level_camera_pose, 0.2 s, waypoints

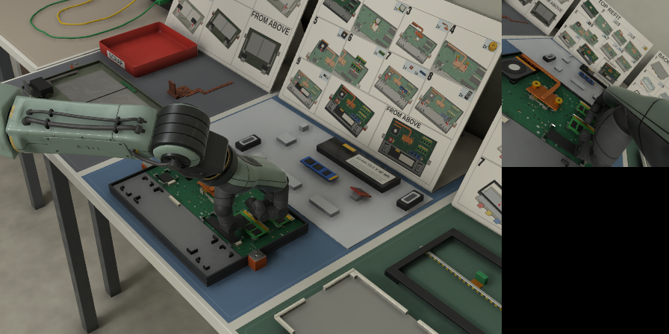R -20 771 921, 1 100 -1, 79 0 61, 5, tips 22 39 128, 24 73 131, 8 52 89, -13 48 79. Base. Camera 790, -2 58 81, 100 3 0
R495693480501600499579500561005t500500500i500500500m500500500r500500500 B500500500

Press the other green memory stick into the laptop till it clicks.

R495694480501600499579500561005m500501500
